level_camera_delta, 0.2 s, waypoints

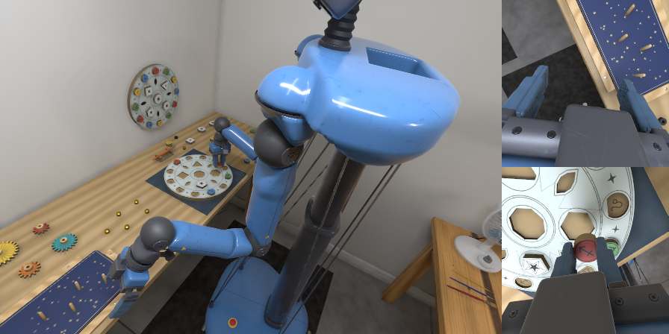R -44 793 1030, 0 100 1, 86 -1 50, 29. L -242 693 313, -47 85 -24, -45 0 89, 94. Base. Camera 880, 9 61 79, 99 -15 0

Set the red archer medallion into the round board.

R470503442499458500487 L500500500500501499500 B500500500
